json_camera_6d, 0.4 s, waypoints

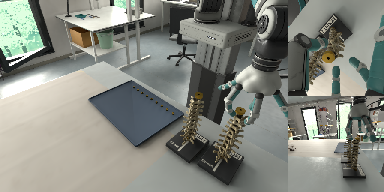R 305 46 553, 2 81 59, -79 37 -48, 60, tips 0 -38 146, 111 -36 131, 22 31 146, -22 31 146, -112 -36 131. Base. Camera 626, -2 -81 -59
{"arm": {"position": [0.305, 0.046, 0.553], "rotation": [0.609, 0.455, -0.650, -0.793, 0.374, -0.482], "gripper": 0.060, "thumb": [0.000, -0.038, 0.146], "index": [0.111, -0.036, 0.131], "middle": [0.022, 0.031, 0.146], "ring": [-0.022, 0.031, 0.146], "little": [-0.112, -0.036, 0.131]}, "base": [0.000, 0.000, 0.000]}

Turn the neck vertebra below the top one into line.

{"arm": {"position": [0.305, 0.075, 0.574], "rotation": [0.613, 0.454, -0.647, -0.790, 0.376, -0.484], "gripper": 0.060, "thumb": [0.000, -0.038, 0.146], "index": [0.114, -0.036, 0.128], "middle": [0.022, 0.031, 0.146], "ring": [-0.022, 0.031, 0.146], "little": [-0.113, -0.037, 0.129]}, "base": [0.000, 0.000, 0.000]}
